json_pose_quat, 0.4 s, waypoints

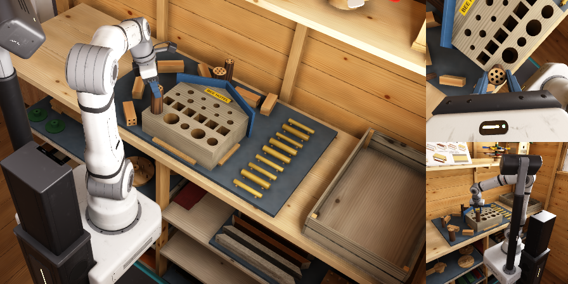R 379 104 1070, 19 -18 -96, -70 -72 0, 39. Base. Camera -523 -658 2049, 60 36 -71, 58 -81 9
{"arm": {"position": [0.379, 0.104, 1.070], "rotation": [0.049, 0.918, -0.374, 0.124], "gripper": 0.039}, "base": [0.000, 0.000, 0.000]}

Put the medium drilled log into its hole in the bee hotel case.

{"arm": {"position": [0.379, 0.104, 1.057], "gripper": 0.000}}
